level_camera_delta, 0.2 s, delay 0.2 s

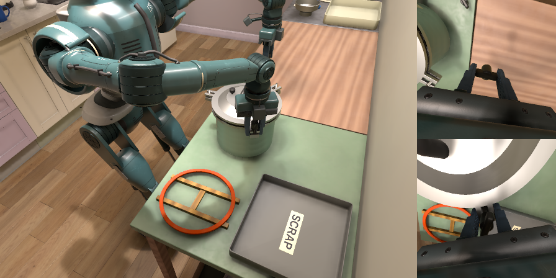R 107 565 608, 0 100 -1, 100 0 8, 29. L 198 521 965, 0 100 0, 46 0 89, 38. Base. Camera 1486, -4 70 71, 100 5 0

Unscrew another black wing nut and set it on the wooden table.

R500500500500500500472 L499599510501503500490 B500500500
